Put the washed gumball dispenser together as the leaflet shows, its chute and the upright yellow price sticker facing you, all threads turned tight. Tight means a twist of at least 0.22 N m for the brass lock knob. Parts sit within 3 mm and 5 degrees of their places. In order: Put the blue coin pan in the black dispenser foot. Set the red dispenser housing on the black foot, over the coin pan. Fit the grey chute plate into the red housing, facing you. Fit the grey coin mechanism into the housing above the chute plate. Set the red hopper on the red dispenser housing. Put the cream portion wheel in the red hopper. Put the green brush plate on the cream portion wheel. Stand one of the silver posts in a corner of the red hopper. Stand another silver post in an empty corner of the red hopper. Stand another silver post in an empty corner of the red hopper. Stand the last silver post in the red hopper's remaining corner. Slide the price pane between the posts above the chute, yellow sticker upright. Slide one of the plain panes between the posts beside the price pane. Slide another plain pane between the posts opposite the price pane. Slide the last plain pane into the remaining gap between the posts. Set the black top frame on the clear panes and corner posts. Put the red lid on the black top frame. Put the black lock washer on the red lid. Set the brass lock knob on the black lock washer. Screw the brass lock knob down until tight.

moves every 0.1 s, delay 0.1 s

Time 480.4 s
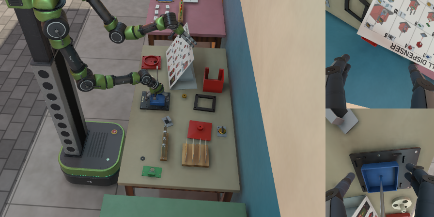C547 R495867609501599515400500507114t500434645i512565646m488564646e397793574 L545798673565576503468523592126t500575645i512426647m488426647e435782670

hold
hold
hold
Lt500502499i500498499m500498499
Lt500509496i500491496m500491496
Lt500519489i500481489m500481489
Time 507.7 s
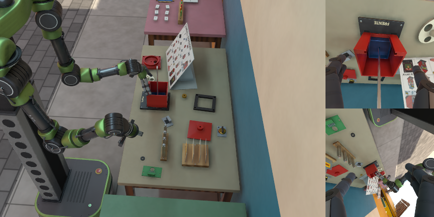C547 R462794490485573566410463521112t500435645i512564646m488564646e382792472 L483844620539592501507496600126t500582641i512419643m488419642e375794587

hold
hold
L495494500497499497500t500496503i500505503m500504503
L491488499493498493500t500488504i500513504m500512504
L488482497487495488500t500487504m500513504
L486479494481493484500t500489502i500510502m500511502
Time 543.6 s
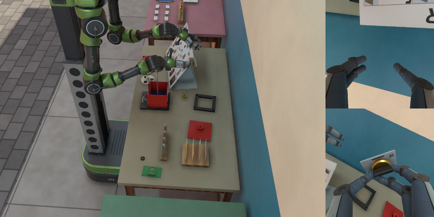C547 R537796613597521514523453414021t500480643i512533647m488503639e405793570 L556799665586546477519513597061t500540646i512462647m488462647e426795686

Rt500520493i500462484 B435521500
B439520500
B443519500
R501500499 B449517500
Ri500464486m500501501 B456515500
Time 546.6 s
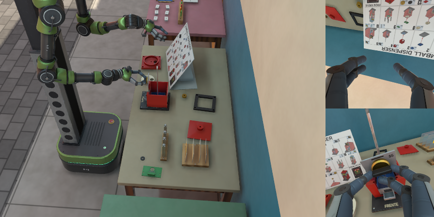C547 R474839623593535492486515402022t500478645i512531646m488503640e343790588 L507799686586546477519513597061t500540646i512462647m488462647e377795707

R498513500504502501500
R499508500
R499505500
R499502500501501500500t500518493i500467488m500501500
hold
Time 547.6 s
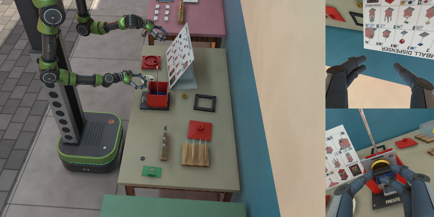C547 R474845623592537491482520404024t500477645i512531646m488506641e345791588 L507799686586546477519513597061t500540646i512462647m488462647e377795707

R499499500
R499501500500499499500t500518494i500468489m500501500
R500503501499499498500
R500505501t500516494i500469489
R500505501
R499505500500500499500
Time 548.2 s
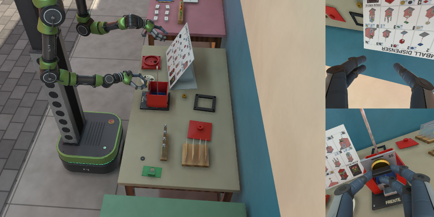C547 R474846623593536491483520403024t500477645i512531646m488506641e346791588 L507799686586546477519513597061t500540646i512462647m488462647e377795707

R499506500
R499506500t500518494i500468489
R499505500
Rt500519493i500468488m500499499
hold
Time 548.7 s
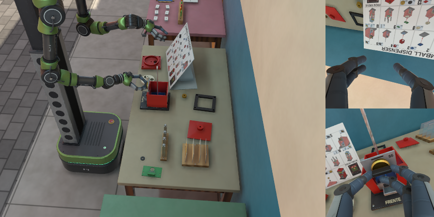C547 R474849623593536491483520403024t500477645i512531646m488506641e347791588 L507799686586546477519513597061t500540646i512462647m488462647e377795707

hold
hold
R499503500
R499508500
R499514500
R499519500t500520493i500467488
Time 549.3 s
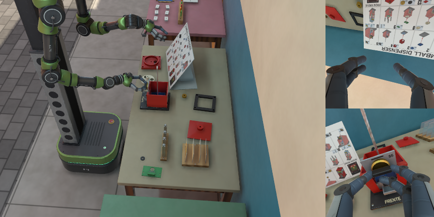C547 R474851623593536491483520403024t500477645i512531646m488505640e347791588 L507799686586546477519513597061t500540646i512462647m488462647e377795707

R499522500
R499523500
R500519500
R500515501
R499510500
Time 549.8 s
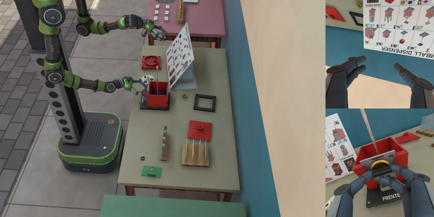C547 R474859623593535491483520403024t500477645i512531646m488505640e352793590 L507799686586546477519513597061t500540646i512462647m488462647e377795707

R499507501
hold
hold
hold
hold
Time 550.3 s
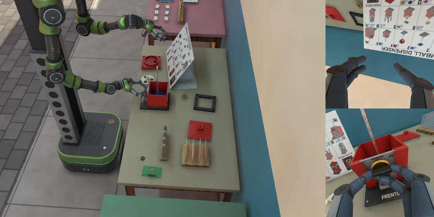C547 R474861623593535491483520403024t500477645i512531646m488505640e353793590 L507799686586546477519513597061t500540646i512462647m488462647e377795707

R499499500
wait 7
Rt500519493i500469489 Lt500501500i500499500m500499500
Rt500509497i500484496 Lt500509500i500490500m500491500
Rt500499500i500500501 Lt500517500i500482500m500483500
Rt500498500i500501500m500502500 Lt500524500i500476500m500476500
Rt500497500i500502500m500503500 Lt500525499i500474499m500476500
Rt500497500i500503500m500505501 Lt500519499i500484499m500480499
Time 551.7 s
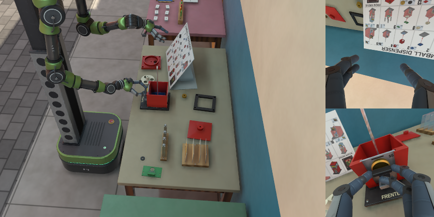C547 R474861623593536491483520403028t500475645i512533647m488506640e353793590 L507799686586546477519513597101t500560647i512441648m488442647e377795707

Rt500491500i500508500m500517504 Lt500511499i500489499
Rt500488500i500512500m500524505
Ri500507500m500523505
Ri500501500m500515503
Ri500496500m500508501
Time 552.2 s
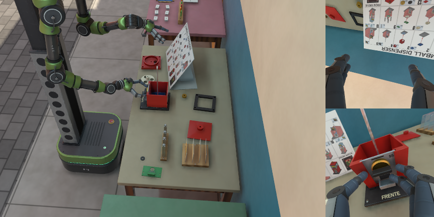C547 R474861623593536491483520403057t500463645i512543647m488531646e353793590 L507799686586546477519513597126t500575645i512426647m488426646e377795707

R497499500i500494500m500504500 L495502503500499502500
R495498501 L490507507500498504500
R490495501 L483517513501496508500
R486492501m500501500 L478529519501494512500
R483489496505500500500 L475541524502492516500
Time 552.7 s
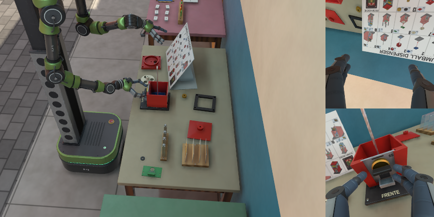C547 R472860624593536491483520403058t500462645i512537647m488536646e352793590 L504802689584551479516513598126t500575645i512426647m488426646e375794707

R484486488512502499500 L474551528502490519500
R491484475521502497500 L474557530503489521500
R499483463528502496500 L474561530503488523500
R508481454532499496500 L475563530503488524500
R512480449533496498500 L476563531502488524500
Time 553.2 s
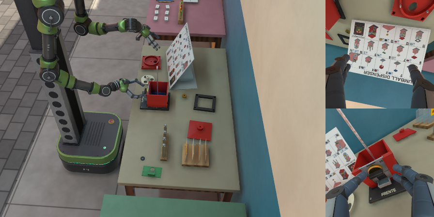C547 R469855616594535497482541411058t500462645i512537647m488537646e345791591 L494823700569572492499512599126t500575645i512426647m488426646e372794708

R514476449531492502500 L477564531502488524500
R514473451529490506500 L478564530503488524500
R512468455525489510500 L479561527503489522500
R511464460520489514500 L481556524502490520500
R509459466516490518500 L484547520502492516500
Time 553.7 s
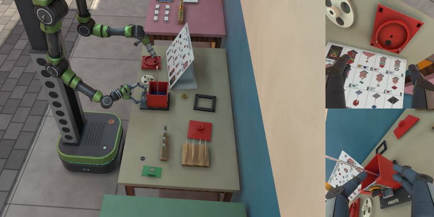C547 R475844598591536522487573433058t500462645i512537647m488537646e353793603 L485849712544590504480506598126t500575645i512426647m488426646e378795706

R507456473513492521500 L487538516501493513500
R505454480511494522500 L491528511501495509500
R504456486509497521500 L494520507501497506500
R502461492507498519500 L497512504501498504500
R501468496506499515500 L498507502
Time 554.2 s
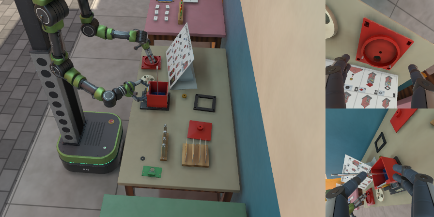C547 R477828589575554537473578443058t500462645i512537647m488537646e359794603 L480862717530595508472501596126t500575645i512426647m488426646e384795705

R501476498504500511500
R500483499503500508500
R500489500
R499493500
hold
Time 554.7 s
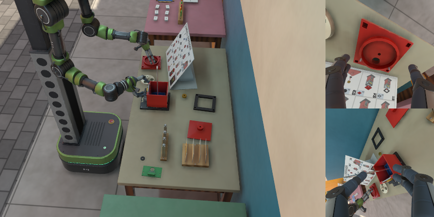C547 R478820588567562541462576447058t500462645i512537647m488537646e361794602 L480864718528596508471500596126t500575645i512426647m488426646e385794705

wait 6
L499499501
hold
hold
hold
L499504500
L499510499
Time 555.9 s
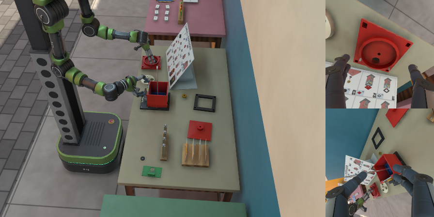C547 R478820588567562541462576447058t500462645i512537647m488537646e361794602 L480864718528596508472500596126t500575645i512426647m488426646e385794705

L499516499
L499520498
L499520499
L498518499
L498514500
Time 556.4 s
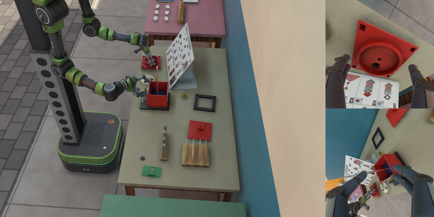C547 R478820588567562541462576447058t500462645i512537647m488537646e361794602 L480870717528596508471500596126t500575645i512426647m488426646e387794705

L499509500
L499505500
hold
hold
hold
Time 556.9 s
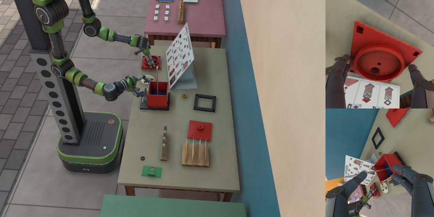C547 R478820588567562541462576447058t500462645i512537647m488537646e361794602 L480874717528596508472500596126t500575645i512426647m488426646e387794705

Lt500495500i500504500m500505500
Lt500488500i500512500m500513500
Lt500488500i500511500m500512500
Lt500489500i500511500m500512500
Lt500493500m500501500
Lt500492502i500507502m500508502
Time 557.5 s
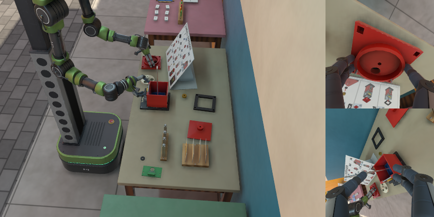C547 R478820588567562541462576447058t500462645i512537647m488537646e361794602 L480874717528596508472500596108t500562645i512437646m488437646e387794705

Lt500477503i500518503m500519503
Lt500463500i500530503m500531502
Lt500463499i500531502m500531501
Lt500462498i500533501m500533500
Li500528501m500534500
hold
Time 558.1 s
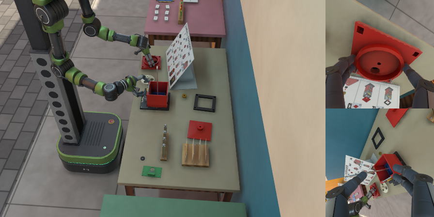C547 R478820588567562541462576447058t500462645i512537647m488537646e361794602 L480873717528596507471501596103t500559646i512440647m488438647e387794705

hold
L500496500
L500490499500499498500
L502480495497494493500
L504470489494487488500
L506462483490481483500
L508456477487477480500
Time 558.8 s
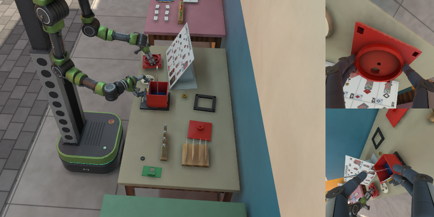C547 R478820588567562541462576447058t500462645i512537647m488537646e361794602 L481868715534594506464507593103t500559646i512440647m488438647e385795705

L509454474485475478500
L512455472484473478500
L513457471484472479500
L514458470483472481500
L515458469483471482500
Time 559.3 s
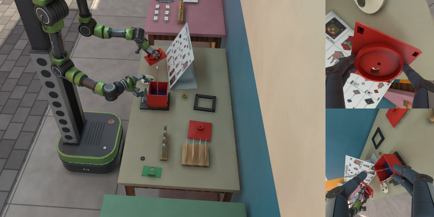C547 R478820588567562541462576447058t500462645i512537647m488537646e361794602 L486851705558581505441537572103t500559646i512440648m488438647e380795706

L515458468482471483500
L515459469482470485500
L514461469481470486500
L513463469481469488500
L513463468481469489500
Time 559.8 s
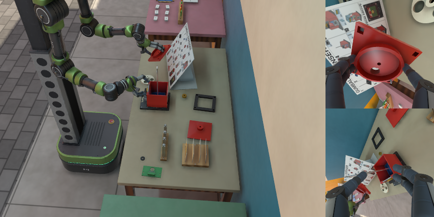C547 R478820588567562541462576447058t500462645i512537647m488537646e361794602 L493835693571569514430564532103t500559646i512441648m488438647e383795705

L512464467480469490500
L512464467480469492500
L510465466480468494500
L509465466480468496500
L508465466479468498500
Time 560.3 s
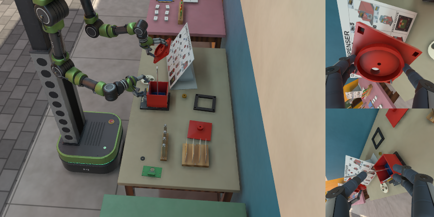C547 R478820588567562541462576447058t500462645i512537647m488537646e361794602 L498822680569567527435574483102t500559646i512441648m488438647e392794701

L507466465479468499500
L505466464479468501500
L504466463479468503500
L502466462479469505500
L501466462479469507500
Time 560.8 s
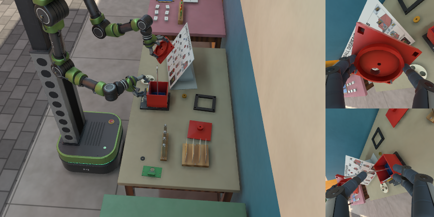C547 R478820588567562541462576447058t500462645i512537647m488537646e361794602 L501809666555576535453563438102t500559646i512441648m488438647e406790693

L499466461479470509500
L499466461479470511500
L498467460480471514500
L497467459480472516500
L497468458481473518500
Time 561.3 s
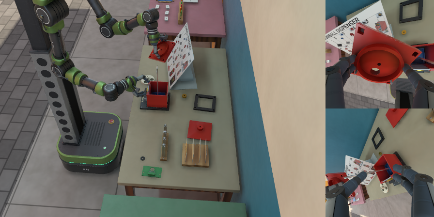C547 R478820588567562541462576447058t500462645i512537647m488537646e361794602 L501797650529591529478536409102t500559646i512441648m488438647e420783685

L497469456481473519500
L497472452482474521500
L497477449483476522500
L498489452485479522500
L498501458487482521500
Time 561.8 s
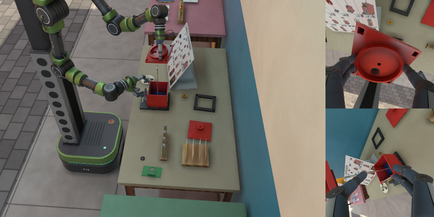C547 R478820588567562541462576447058t500462645i512537647m488537646e361794602 L499787631496599510507510401102t500559646i512441648m488438647e433774679

L499512470489486518500
L499518481492489514500
L499518492494493510500
L499514497496495506500
L499509500
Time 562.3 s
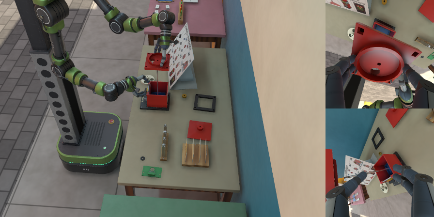C547 R478820588567562541462576447058t500462645i512537647m488537646e360794602 L499793620474596495522501403102t500559646i512441648m488438647e437770677

L499504501499498502500
L499501501
hold
hold
hold
hold
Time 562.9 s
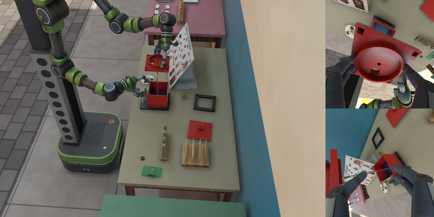C547 R478820588567562541462576447058t500462645i512537647m488537646e360794602 L499795620472596493525501403102t500559646i512441648m488438647e437770677

hold
L498497502
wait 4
L497498501500501498500
L496497501501502496500
L495497501
hold
L498500501
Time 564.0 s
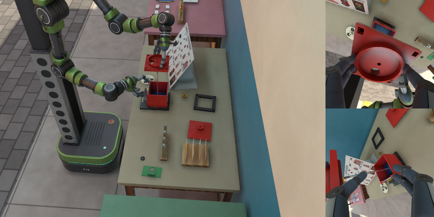C547 R478820588567562541462576447058t500462645i512537647m488537646e360794602 L498795620475597495523501403102t500559646i512441648m488438647e436771677

L499503501t500462498i500526500m500534500
L499505501
L499505502
L499505501
L499505501
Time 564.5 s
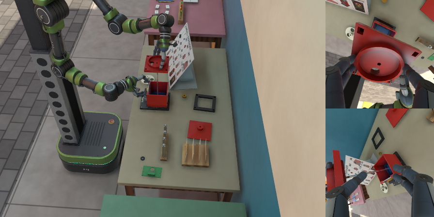C547 R478820588567562541462576447058t500462645i512537647m488537646e361794602 L498797621475597495523501403102t500559646i512441647m488438647e435772678

L499505501
L499506501
L499506501
L499506501
L499505501
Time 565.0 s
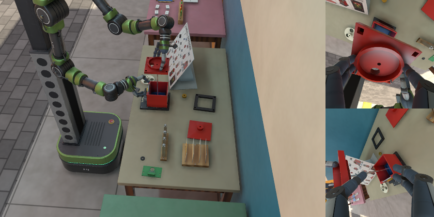C547 R478820588567562541462576447058t500462645i512537647m488537646e360794602 L498800620475597495523501403102t500559646i512441647m488438647e434772678

L498505501
hold
hold
L499499501
hold
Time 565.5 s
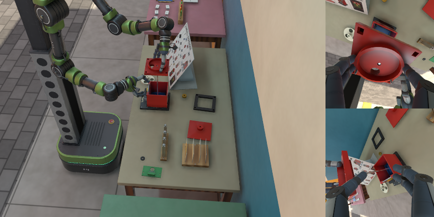C547 R478820588567562541462576447058t500462645i512537647m488537646e360794602 L498802620475597495523501403102t500559646i512441647m488438647e434773678

hold
hold
L499502501
L499506501
L499514502
L499520502
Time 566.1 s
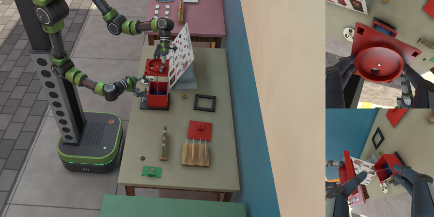C547 R478820588567562541462576447058t500462645i512537647m488537646e360794602 L498804620475597495523501403102t500559646i512441647m488438647e434773678

L499531501
L499541501
L499548501
L498552501
L499552501
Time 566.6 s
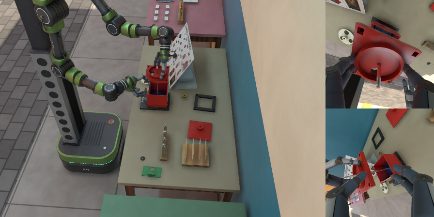C547 R478820588567562541462576447058t500462645i512537647m488537646e360794602 L498818620474597495523501403102t500559646i512441647m488438647e432775679

L499551501
L499544501500499499500
L499535502
L499524502
L499515501
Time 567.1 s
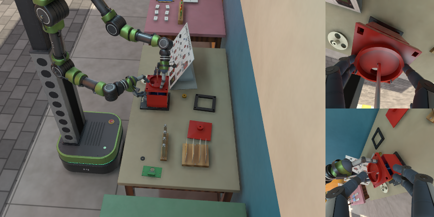C547 R478820588567562541462576447058t500462645i512537647m488537646e360794602 L498837621475597495523501403102t500559646i512441647m488438647e431775680

L499508501
L499504501
hold
hold
hold
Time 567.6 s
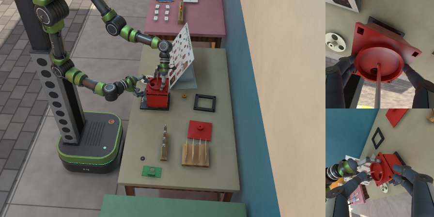C547 R478820588567562541462576447058t500462645i512537647m488537646e360794602 L498841621475597495524501403102t500559646i512441647m488438647e431775680

hold
L499500501
L500502500501501500500
L500504500
L500504500
L499504501
L499504501
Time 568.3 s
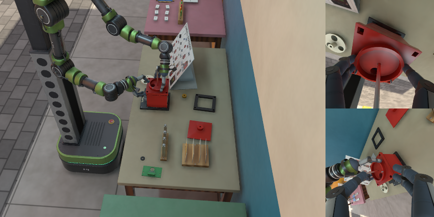C547 R478820588567562541462576447058t500462645i512537647m488537646e361794602 L498843620475597496523502403102t500559646i512441647m488438647e432775679

L499503501
L499503501
L499502501
hold
L499498501
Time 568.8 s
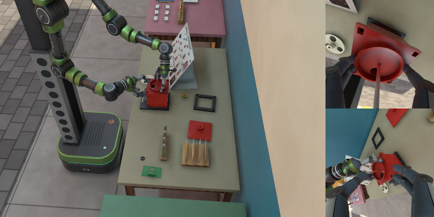C547 R478820588567562541462576447058t500462645i512537647m488537646e361794602 L498844620475597496523501403102t500559646i512441647m488438647e432774679

hold
hold
hold
hold
hold
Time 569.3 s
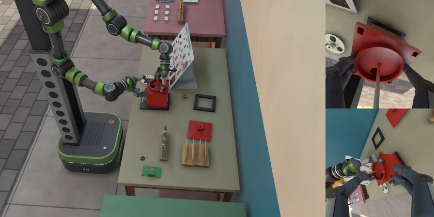C547 R478820588567562541462576447058t500462645i512537647m488537646e361794602 L498844620475597496523501403102t500559646i512441647m488438647e432774679

L498499501t500479501i500514501m500519502
Lt500498500i500501500m500502500
Lt500501500i500499500m500499500
Lt500502500i500498500m500498500
Lt500503501i500497501m500497501
L499499501t500508500i500493500m500493500
Lt500511500i500491500m500492500
Lm500496500
Lt500504500m500499500
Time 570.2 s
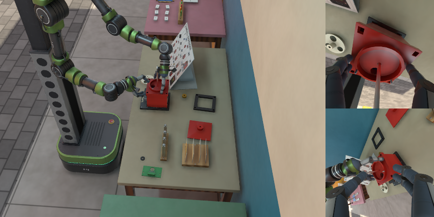C547 R478820588567562541462576447058t500462645i512537647m488537646e361794602 L498844620475597496523502403125t500571646i512431647m488428647e432774679

Li500499500
L500496501
L503490502
L508482503
L512475504
L513471504
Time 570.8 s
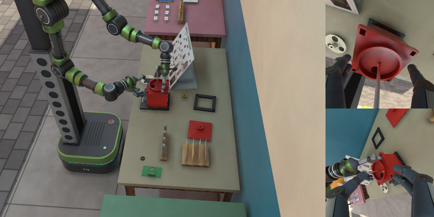C547 R478820588567562541462576447058t500462645i512537647m488537646e361794602 L500841621475597496523502403126t500573646i512428647m488428647e433774679

L512473503
L509478503
L506485502
hold
L501495501
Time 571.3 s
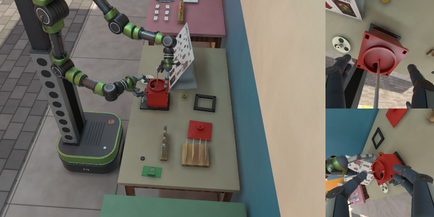C547 R478820588567562541462576447058t500462645i512537647m488537646e361794602 L504832622475597496523502403126t500573646i512428647m488428647e436771679

hold
hold
hold
L502496509499499501500t500497500i500502500m500503500
L503494518499498501500t500489500i500511500m500512500
L503495533499497502500t500489500m500512500
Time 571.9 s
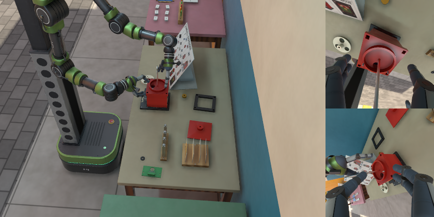C547 R478820588567562541462576447058t500462645i512537647m488537646e361794602 L504832622475597496523502403126t500573646i512429647m488429647e436771679

L499499545499496502500t500490499i500510499m500511499
L492505556498493504500t500490499i500510499m500511499
L483511562497491505500t500489500i500510500m500512500
L476518564497490506500t500488500i500511500m500513500
L472524562498490505500t500488500i500512500m500513500
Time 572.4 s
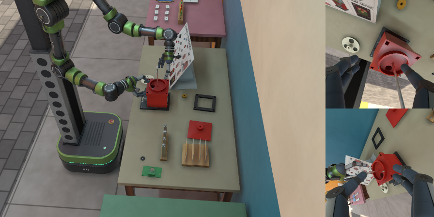C547 R478820588567562541462576447058t500462645i512537647m488537646e361794602 L504832639472596492530500405091t500555645i512446647m488448646e432777688

L469533556498491505500t500488500i500511500m500512500
L467541549498492505500t500488500i500512500m500512500
L465548541498493504500t500488500i500512500m500512500
L464551535499493504500t500489500i500512500m500505500
L465549530499494503500t500495500i500505500m500505500
